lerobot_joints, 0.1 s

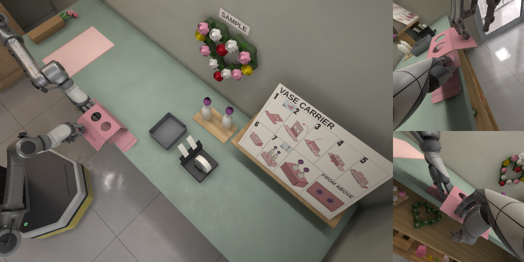R joints 17 31 -59 126 -8 -67 49, 493 -34 849, 23 12 -96, 86 44 26, 41, tips 14 22 134, 26 80 136, 7 79 135, -11 44 72. L joints 38 51 -69 114 43 -42 22, 534 121 788, -5 -5 -100, -59 80 -1, 40, tips 31 -105 101, 29 -154 106, 6 -168 107, -20 -158 102. Torso joints 760. Base. Camera 858 -641 1930, 13 38 -91, 95 -32 0
{"right_j1.pos": 16.6, "right_j2.pos": 30.6, "right_j3.pos": -59.1, "right_j4.pos": 125.6, "right_j5.pos": -7.6, "right_j6.pos": -67.1, "right_j7.pos": 49.2, "right_grip.pos": 40, "right_thumb_x.pos": 13.9, "right_thumb_y.pos": 22.2, "right_thumb_z.pos": 134.3, "right_index_x.pos": 25.5, "right_index_y.pos": 80.1, "right_index_z.pos": 135.6, "right_middle_x.pos": 6.8, "right_middle_y.pos": 79.0, "right_middle_z.pos": 135.4, "right_ring_x.pos": -10.6, "right_ring_y.pos": 43.5, "right_ring_z.pos": 71.7, "left_j1.pos": 37.6, "left_j2.pos": 51.4, "left_j3.pos": -69.2, "left_j4.pos": 114.1, "left_j5.pos": 43.3, "left_j6.pos": -42.1, "left_j7.pos": 22.3, "left_grip.pos": 39, "left_thumb_x.pos": 30.5, "left_thumb_y.pos": -105.0, "left_thumb_z.pos": 100.7, "left_index_x.pos": 28.7, "left_index_y.pos": -154.2, "left_index_z.pos": 105.6, "left_middle_x.pos": 6.2, "left_middle_y.pos": -168.3, "left_middle_z.pos": 106.9, "left_ring_x.pos": -20.0, "left_ring_y.pos": -158.1, "left_ring_z.pos": 102.4, "t1.pos": 760.4, "forward.pos": 0.0, "left.pos": 0.0, "turn_left.pos": 0.0}

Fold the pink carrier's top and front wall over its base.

{"right_j1.pos": 16.6, "right_j2.pos": 30.5, "right_j3.pos": -59.0, "right_j4.pos": 124.9, "right_j5.pos": -7.6, "right_j6.pos": -66.5, "right_j7.pos": 49.2, "right_grip.pos": 40, "right_thumb_x.pos": 13.7, "right_thumb_y.pos": 22.5, "right_thumb_z.pos": 133.6, "right_index_x.pos": 25.7, "right_index_y.pos": 79.8, "right_index_z.pos": 135.7, "right_middle_x.pos": 6.8, "right_middle_y.pos": 80.0, "right_middle_z.pos": 135.4, "right_ring_x.pos": -10.6, "right_ring_y.pos": 44.2, "right_ring_z.pos": 71.2, "left_j1.pos": 39.2, "left_j2.pos": 50.9, "left_j3.pos": -70.1, "left_j4.pos": 113.7, "left_j5.pos": 44.9, "left_j6.pos": -44.6, "left_j7.pos": 22.4, "left_grip.pos": 25, "left_thumb_x.pos": 30.4, "left_thumb_y.pos": -105.1, "left_thumb_z.pos": 100.8, "left_index_x.pos": 29.5, "left_index_y.pos": -156.1, "left_index_z.pos": 103.5, "left_middle_x.pos": 4.2, "left_middle_y.pos": -149.5, "left_middle_z.pos": 124.6, "left_ring_x.pos": -20.0, "left_ring_y.pos": -156.1, "left_ring_z.pos": 105.4, "t1.pos": 760.1, "forward.pos": 0.0, "left.pos": 0.0, "turn_left.pos": 0.0}
